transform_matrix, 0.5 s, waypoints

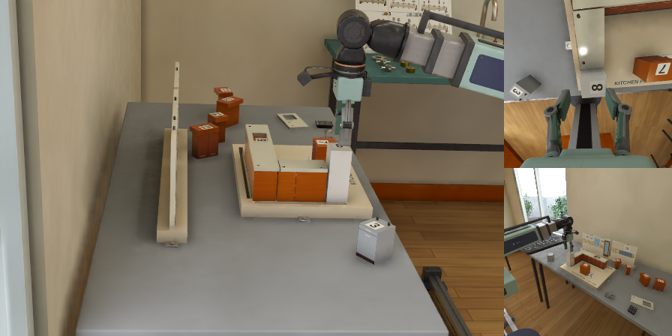R 569 -79 152, 1 0 -100, -4 -100 0, 59. Camera 896 1551 717, -8 -93 -37, -100 6 5
matrix: 0.999 -0.039 0.005 0.569 -0.039 -0.999 -0.005 -0.079 0.006 0.005 -1.000 0.152; gripper: 0.059

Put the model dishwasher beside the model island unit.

matrix: 0.809 -0.588 0.000 0.542 -0.588 -0.809 -0.004 0.060 0.002 0.003 -1.000 0.133; gripper: 0.070
